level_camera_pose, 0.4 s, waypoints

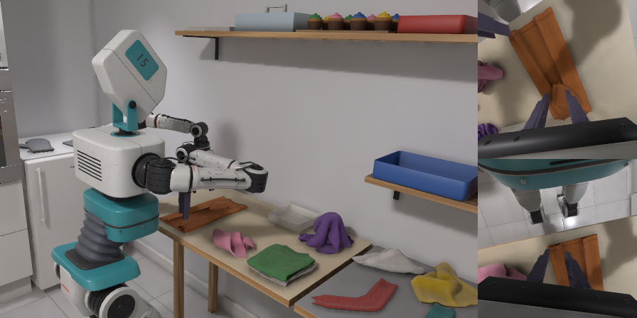R -193 657 1455, -5 99 9, -43 -11 90, 40. L -109 616 1660, 18 98 -6, -49 14 86, 40. Base. Camera 1514, 1 28 96, 100 -4 0
R452664614495599509457489590040 L473654665518598494451514586040 B500500500

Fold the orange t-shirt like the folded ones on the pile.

R453665613494599513486486598043 L455656666517598494479509597040
